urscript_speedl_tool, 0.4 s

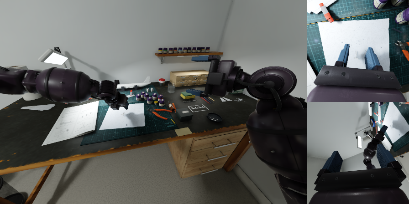R 140 107 343, -70 12 70, -7 97 -24, 94. L -180 329 494, 9 82 57, 99 -1 -15, 44. Camera 387, 0 52 85, 100 0 0

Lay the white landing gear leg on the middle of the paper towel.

speedl(in_tool([0.000, 0.000, 0.000, 0.00, 0.00, 0.00]), a=5) # right
rq_move(1) # right
speedl(in_tool([-0.007, 0.001, -0.162, 0.00, 0.00, 0.00]), a=5) # left
rq_move(67) # left
